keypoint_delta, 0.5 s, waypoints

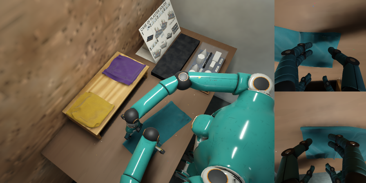R -57 1034 340, -1 100 -1, 66 2 75, 42, tips 0 -31 146, 12 29 147, -12 29 146. L 32 1038 253, 0 100 0, -66 0 -75, 42, tips 0 30 145, 12 -29 147, -12 -29 146. Base. Camera 1121, -3 86 51, 100 4 0

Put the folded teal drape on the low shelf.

R499500500498501497504501503t500500500i500500500m500500500 L500500500497500497503500504t500500500i500500500m500500500 B500543501
